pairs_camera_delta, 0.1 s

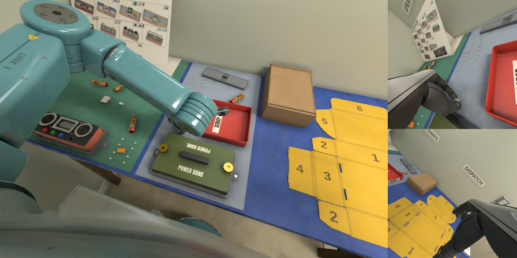R 500 84 133, 0 55 84, 31 -80 52, 96, tips 15 -12 123, 21 106 124, 4 106 125. L -47 -2 534, 0 54 84, 60 67 -43, 1, tips 15 -35 125, 16 -58 126, 7 -45 65. Base. Head 18 57. Camera 470, 0 -54 -84

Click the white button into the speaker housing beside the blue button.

R: position x=+0 y=+0 z=+0 | L: position x=-1 y=-8 z=-3 grip=-1 thumb thumb_x=+1 thumb_y=-8 thumb_z=-2 index index_x=+1 index_y=+8 index_z=-2 middle middle_x=+0 middle_y=+0 middle_z=+0 | base forward=+0 left=+0 turn_left=+0.0
